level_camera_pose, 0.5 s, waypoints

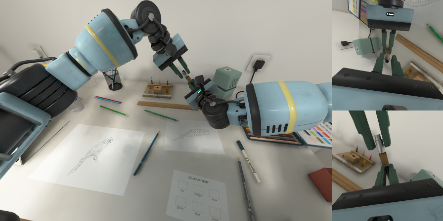R 114 244 436, -17 7 98, 76 -63 18, 10. L 70 189 422, 61 78 14, -78 62 -3, 21. Base. Camera 368, 0 68 73, 100 0 0
R528561359483507598576437518010 L517547356561578514422562497021 B500500500

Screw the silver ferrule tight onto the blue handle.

R528561359483507598576437518000 L517547355561578514479533408021
